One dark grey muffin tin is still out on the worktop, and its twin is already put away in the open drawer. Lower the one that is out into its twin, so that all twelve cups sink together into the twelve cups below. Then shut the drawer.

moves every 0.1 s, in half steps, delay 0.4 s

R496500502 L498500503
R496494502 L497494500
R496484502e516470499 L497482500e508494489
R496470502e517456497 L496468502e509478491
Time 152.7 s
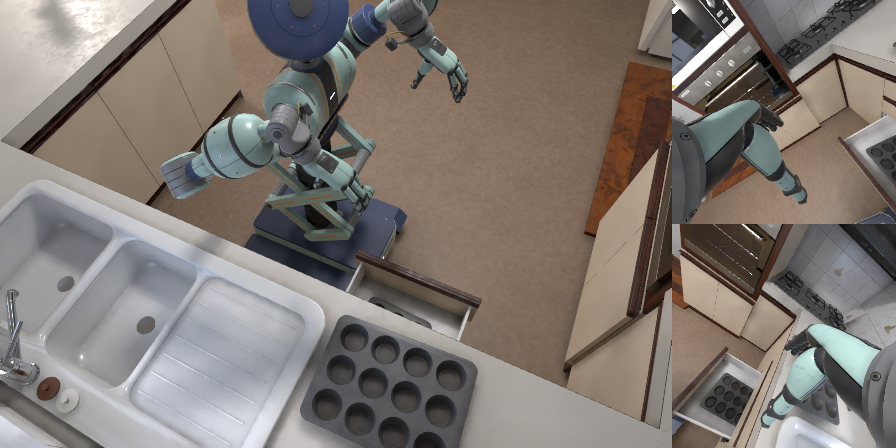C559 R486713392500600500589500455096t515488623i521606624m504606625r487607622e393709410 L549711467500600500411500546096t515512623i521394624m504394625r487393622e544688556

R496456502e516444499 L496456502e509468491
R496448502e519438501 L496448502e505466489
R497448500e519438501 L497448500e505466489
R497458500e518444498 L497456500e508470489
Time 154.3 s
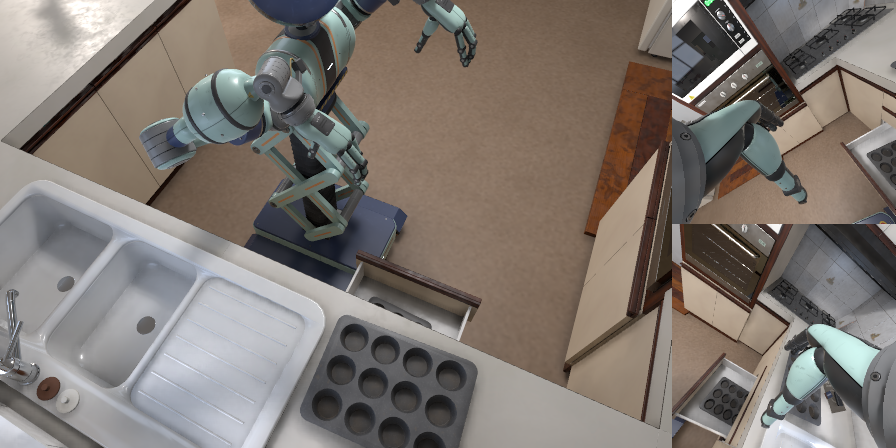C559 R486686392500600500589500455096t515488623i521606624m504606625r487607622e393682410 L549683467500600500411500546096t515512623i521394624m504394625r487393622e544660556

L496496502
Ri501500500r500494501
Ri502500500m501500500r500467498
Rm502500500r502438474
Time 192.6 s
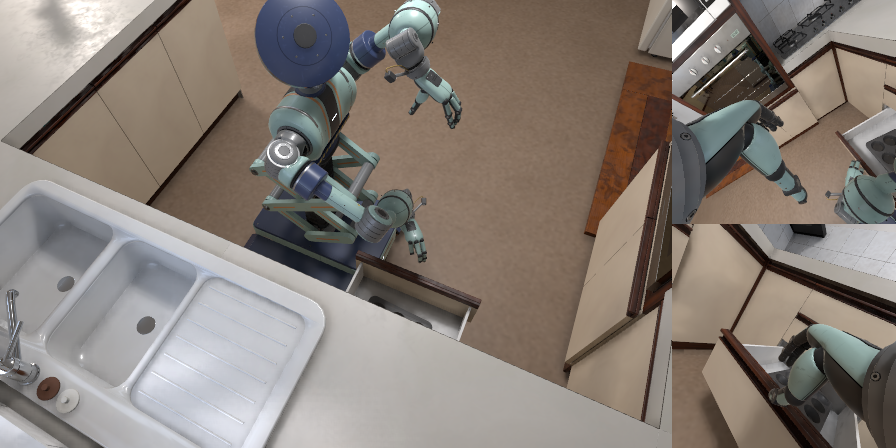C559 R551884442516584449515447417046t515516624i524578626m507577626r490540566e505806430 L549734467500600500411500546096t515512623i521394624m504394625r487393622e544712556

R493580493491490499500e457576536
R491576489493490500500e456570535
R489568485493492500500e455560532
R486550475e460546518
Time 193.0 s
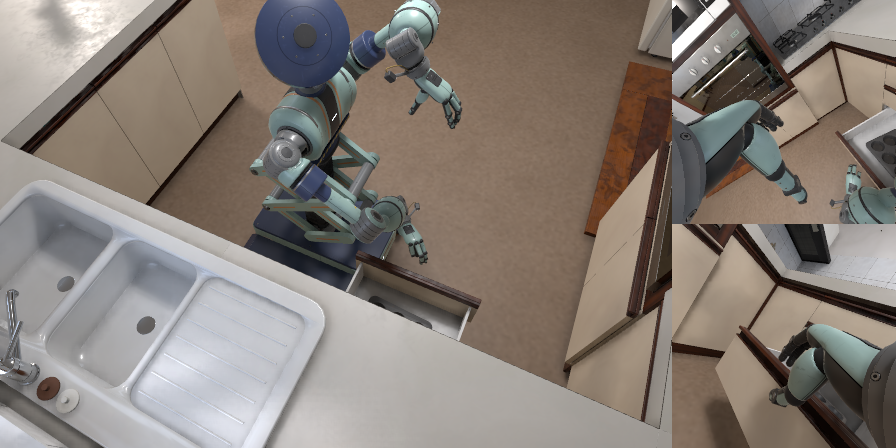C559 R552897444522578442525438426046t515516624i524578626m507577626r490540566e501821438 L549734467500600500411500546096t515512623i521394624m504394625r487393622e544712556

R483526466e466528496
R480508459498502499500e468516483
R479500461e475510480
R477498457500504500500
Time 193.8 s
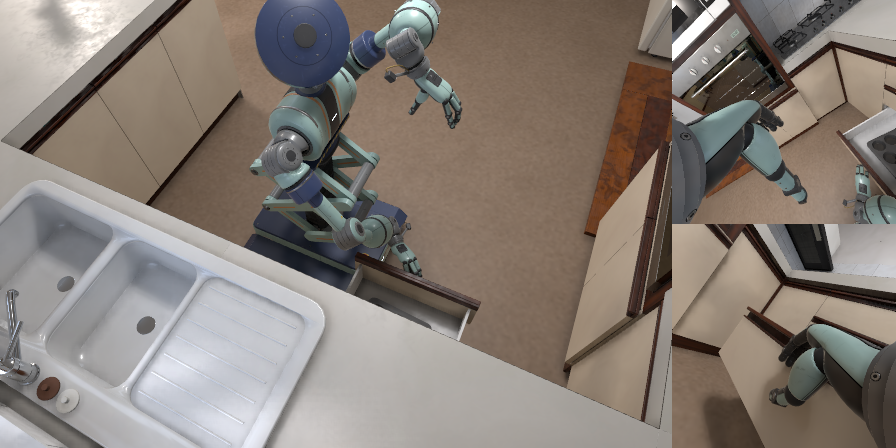C559 R547915434525574438529433432046t515516624i524578626m508576626r490540566e485839441 L549734467500600500411500546096t515512623i521394624m504394625r487393622e544712556

R463498420501514498500e485490465
R462496422501514498500m499503500e486488468
R464496423501514498500e484490471
R464496423500514500500m499503501
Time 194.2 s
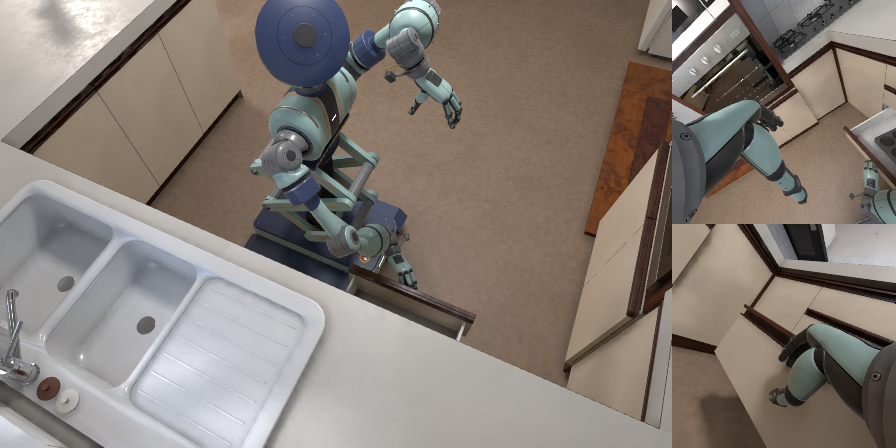C559 R541916421521574436524433430046t515516624i524578626m507576625r490540566e480838434 L549734467500600500411500546096t515512623i521394624m504394625r487393622e544712556

R464496423500514500500
R464496423501514498500
R464496423501514498500m499503501
R462496422500514500500e492492484
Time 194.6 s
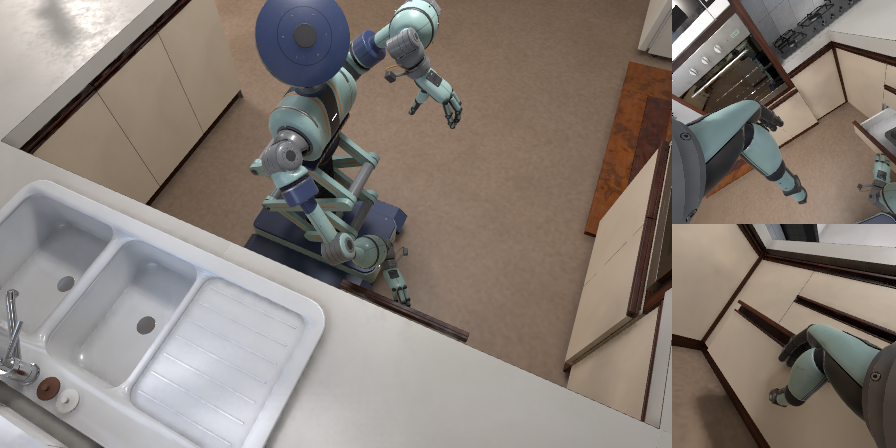C559 R534916405515574435517433428046t515516624i524578626m506577624r490540566e476836425 L549734467500600500411500546096t515512623i521394624m504394625r487393622e544712556

R462498422500514500500m499504501
R464496423500514500500
R463496425501514498500m500503500
R464496426501514498500m500503500
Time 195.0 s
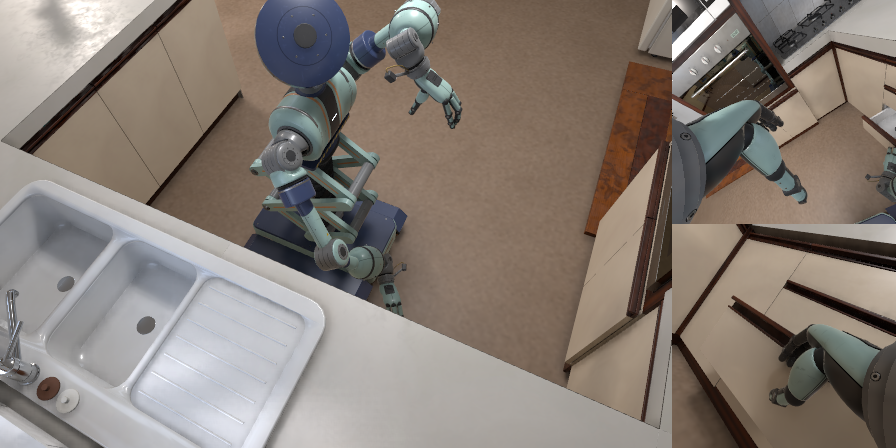C559 R527916389509574434510433426046t515516624i524578626m506577625r490540566e470834419 L549734467500600500411500546096t515512623i521394624m504394625r487393622e544712556

R465498429500514500500
R471496440500510500500e504500501
R477496457e504498501
R484496471m500502500
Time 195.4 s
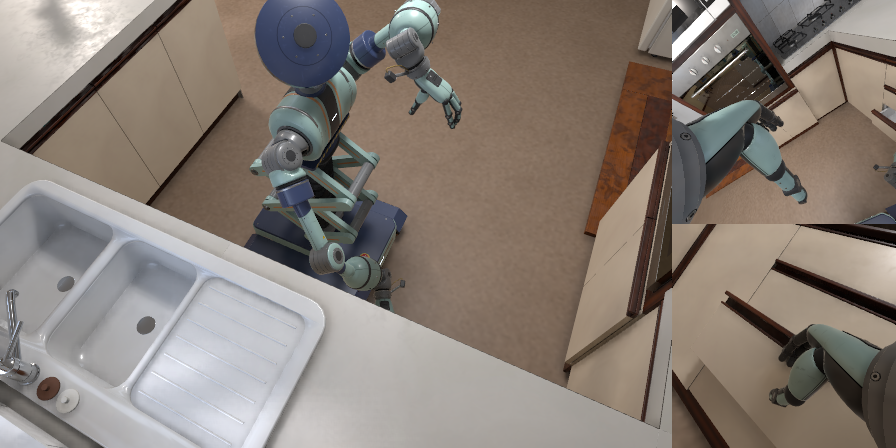C559 R519916373502574433503433426046t515516624i524578626m506577625r490540566e467832415 L549734467500600500411500546096t515512623i521394624m504394625r487393622e544712556

R487498481
R487496481m501501500
R488496479
R486498478m500501501
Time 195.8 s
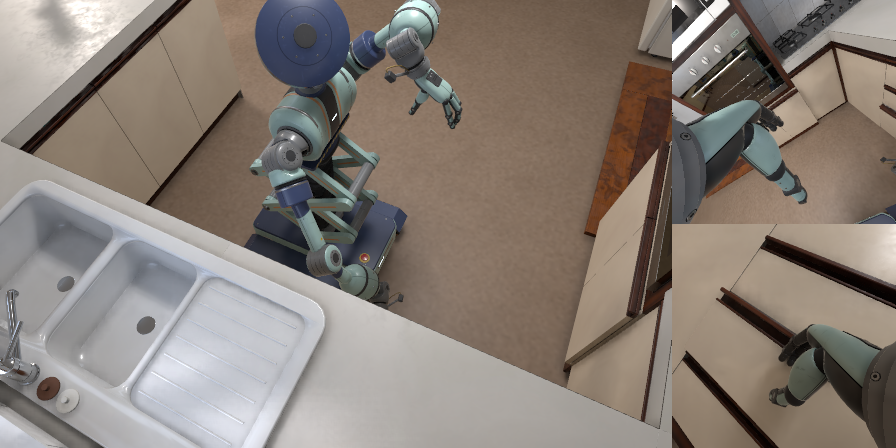C559 R514916361498574433499433426047t515516624i524578626m506579625r490540566e465830412 L549734467500600500411500546096t515512623i521394624m504394625r487393622e544712556

R488498482
R487498484
R489500485m499505501
Rm499507501
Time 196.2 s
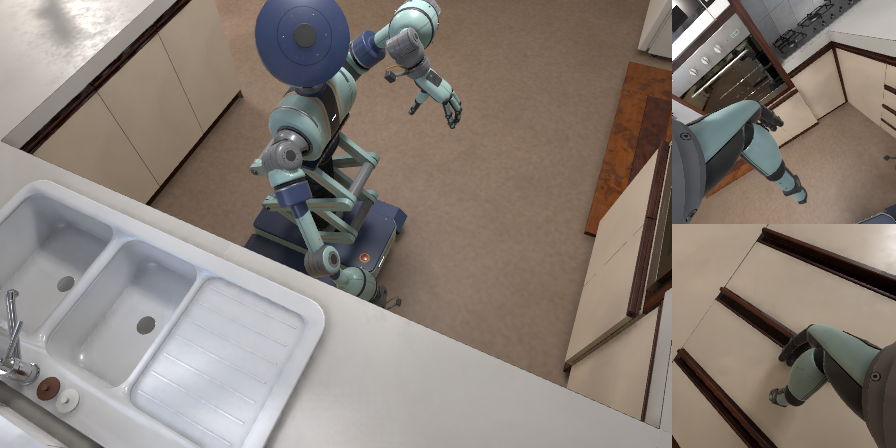C559 R512916357498574433499433426046t515516624i524578626m507577625r490540566e463830411 L549734467500600500411500546096t515512623i521394624m504394625r487393622e544712556

Rm498509502
Rm498510502
R493498493m498511502
R498496503
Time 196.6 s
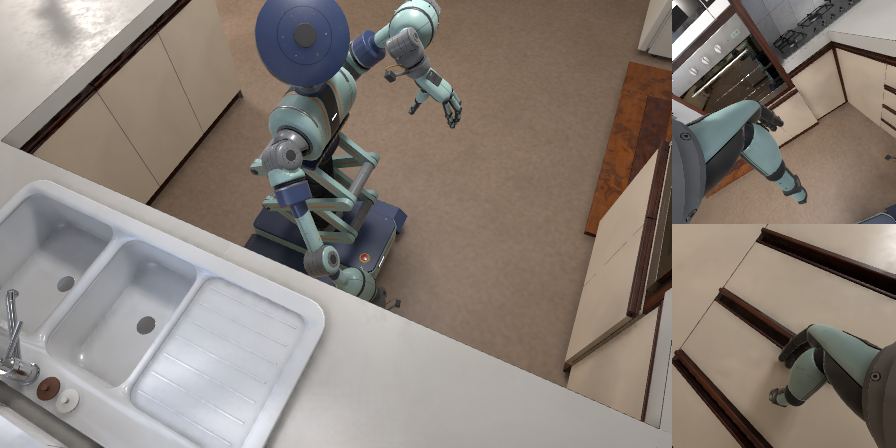C559 R512915356499573432499432427044t515516624i524578626m507572625r490540566e463830411 L549734467500600500411500546096t515512623i521394624m504394625r487393622e544712556

R507490522m498511501
R517482542m498510501
R527478558m500501500e525498510
R532478566m501495499e531500515
R534478566m501493499e532504517
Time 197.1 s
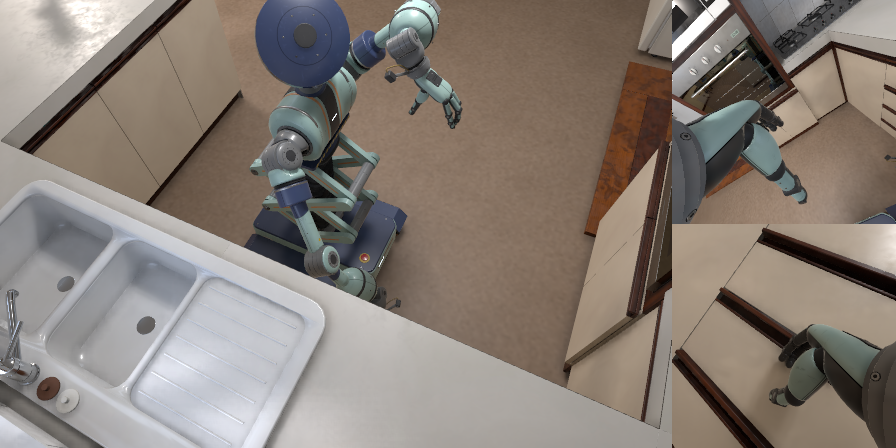C559 R512915357498574433499433426045t515516624i524578626m507575626r490540566e463830411 L549735467500600500411500546096t515512623i521394624m504394625r487393622e544712556

R529482560m501495499e529508521
R523484548
R515486535
R508490520
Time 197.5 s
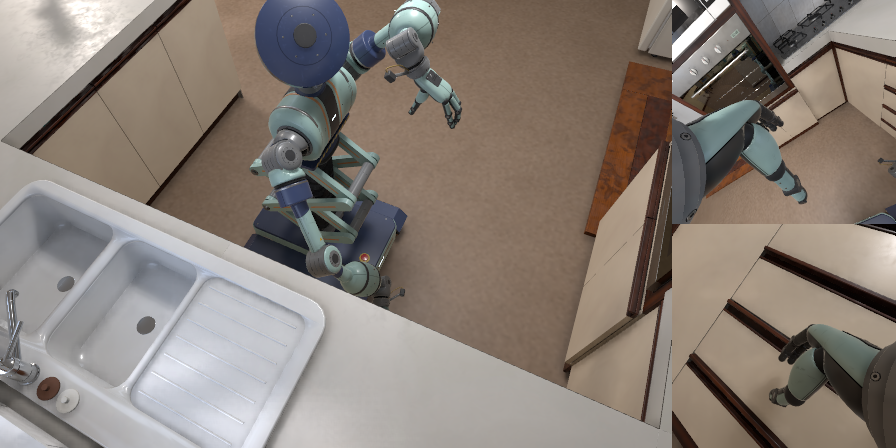C559 R517911368499574433499433426049t515516624i524578626m505582626r490540566e465828411 L549734467500600500411500546096t515512623i521394624m504394625r487393622e544712556

R503496510
hold
hold
hold
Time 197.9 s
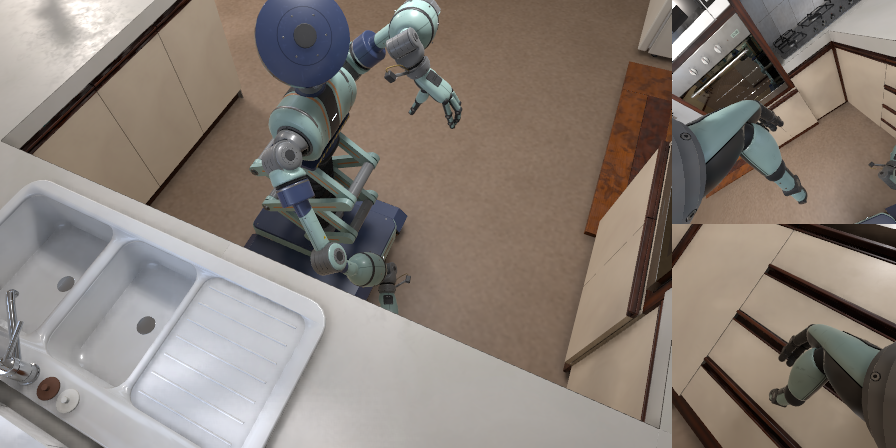C559 R522908378499575433499433425046t515516624i524578626m506577625r490540566e468828413 L549734467500600500411500546096t515512623i521394624m504394625r487393622e544712556

hold
hold
hold
hold
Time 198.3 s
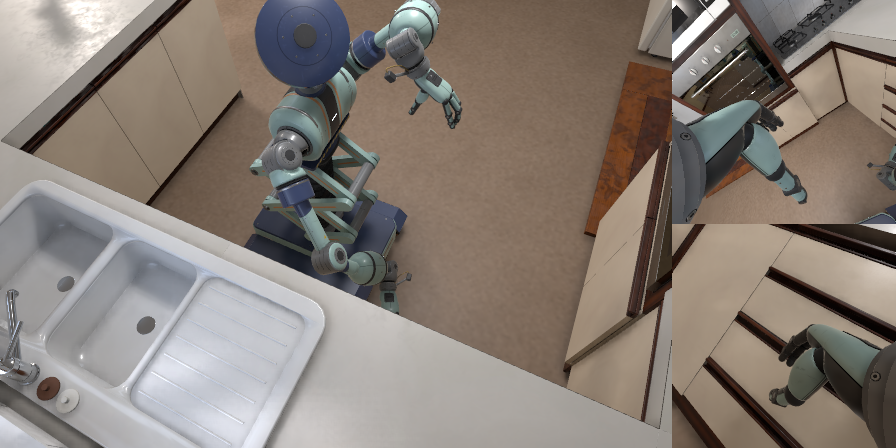C559 R523908379498574433499433426046t515516624i524578626m506577625r490540566e469829413 L549734467500600500411500546096t515512623i521394624m504394625r487393622e544712556

hold
hold
hold
hold
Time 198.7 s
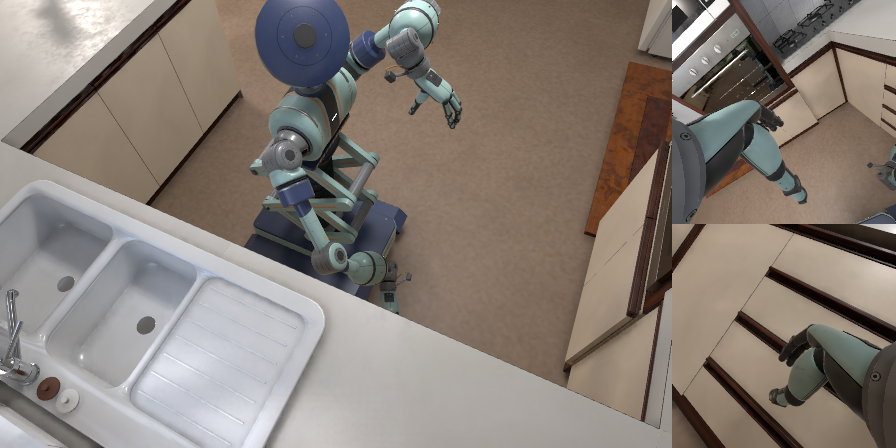C559 R523908379499574433499433426046t515516624i524578626m506577625r490540566e469829413 L549734467500600500411500546096t515512623i521394624m504394625r487393622e544712556

hold
hold
hold
hold
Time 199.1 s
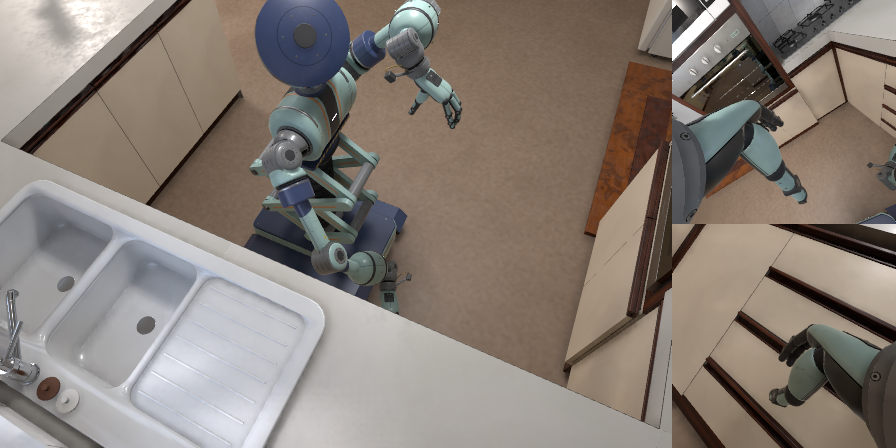C559 R523908379499574433499433426046t515516624i524578626m506577625r490540566e469829413 L549734467500600500411500546096t515512623i521394624m504394625r487393622e544712556

done
